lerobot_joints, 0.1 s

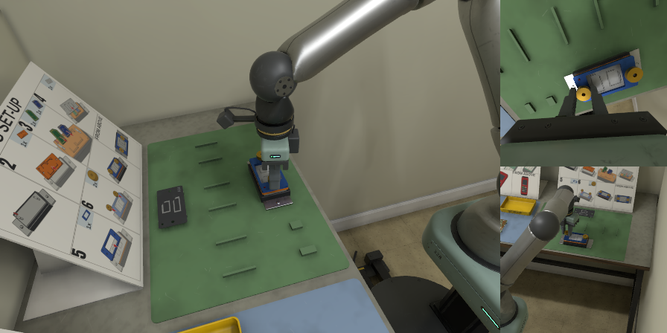R joints 80 36 75 108 -38 66 -156, 457 -196 54, 0 0 -100, -28 -96 0, 24. Torso joints 402. Camera 596 238 498, -15 -73 -67, -97 26 -6
{"j1.pos": 80.3, "j2.pos": 35.7, "j3.pos": 74.6, "j4.pos": 108.0, "j5.pos": -38.1, "j6.pos": 66.4, "j7.pos": -155.7, "grip.pos": 22, "t1.pos": 402.3}

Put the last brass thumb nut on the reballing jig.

{"j1.pos": 80.1, "j2.pos": 35.9, "j3.pos": 74.3, "j4.pos": 108.2, "j5.pos": -38.3, "j6.pos": 66.1, "j7.pos": -155.5, "grip.pos": 15, "t1.pos": 402.3}
